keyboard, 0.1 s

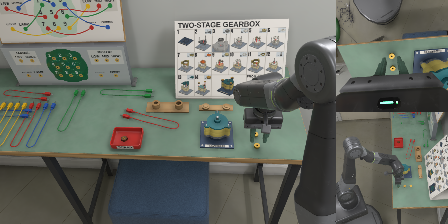R 239 812 648, 0 100 0, -100 0 9, 30. Base. Camera 861, -6 71 70, 100 8 0

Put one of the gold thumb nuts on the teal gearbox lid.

> f3 w1
